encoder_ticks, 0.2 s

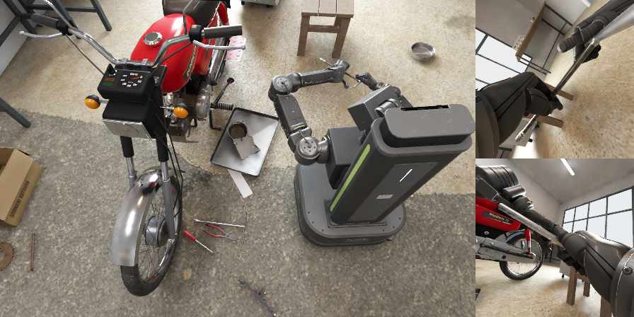R joints 25 42 -30 100 -45 23 124, 560 -109 331, 31 85 -42, 59 17 79, 0, tips 57 80 66, 19 38 54, 4 41 52, -10 35 39, -24 37 42. L joints 98 21 -102 96 42 -46 53, 607 -51 351, 43 -1 -90, -66 68 -32, 0, tips 9 -46 98, 17 -30 99, 5 -39 52, -8 -36 47, -18 -35 43. Torso joints 37. Base. Camera -512 425 1551, 47 5 -88, -3 -100 -7
2333,2525,1707,3185,1536,2311,3461,0,57,80,66,19,38,54,4,41,52,-10,35,39,-24,37,42,3166,2285,882,3138,2522,1522,2646,0,9,-46,98,17,-30,99,5,-39,52,-8,-36,47,-18,-35,43,37,0,0,2048

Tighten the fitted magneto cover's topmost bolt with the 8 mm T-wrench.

2332,2528,1706,3186,1537,2303,3466,0,54,80,67,19,39,49,4,43,48,-10,38,39,-25,38,42,3165,2289,883,3141,2520,1527,2645,0,20,-75,76,24,-1,66,5,-38,53,-8,-36,46,-18,-34,43,37,0,2,2054
